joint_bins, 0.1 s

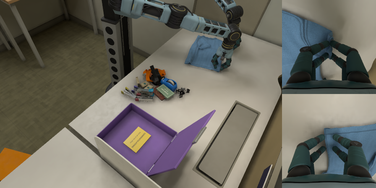R joints 76 -11 -99 17 -88 75 29, 597 -35 769, 0 0 -100, -100 0 0, 17, tips 18 -17 131, 19 17 131, -19 17 131, -19 -17 131. L joints 75 24 -92 62 -109 65 43, 628 157 780, 26 0 -97, 97 0 26, 0, tips 19 9 129, 19 -6 128, -19 -7 129, -19 6 129. Torso joints 649. Base. Camera 586 -1025 1563, -29 57 -77, 89 45 0

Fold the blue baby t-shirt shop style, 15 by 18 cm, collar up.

127 123 131 119 126 128 124 41 128 128 128 128 128 128 128 128 128 128 128 128 128 128 128 128 128 128 128 0 128 128 128 128 128 128 128 128 128 128 128 128 128 128 128 128
